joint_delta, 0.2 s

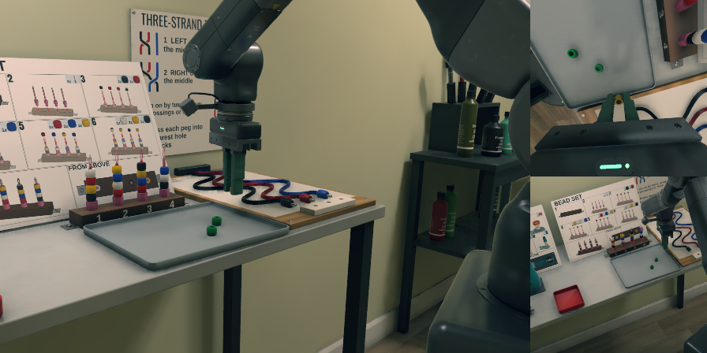R joints 14 51 77 0 52 -75, 584 -202 61, 0 0 -100, 87 -49 0, 16. Torso joints 472. Camera 96 579 272, 47 -86 -20, -88 -48 3

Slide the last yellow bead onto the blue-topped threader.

R494485459500556626496
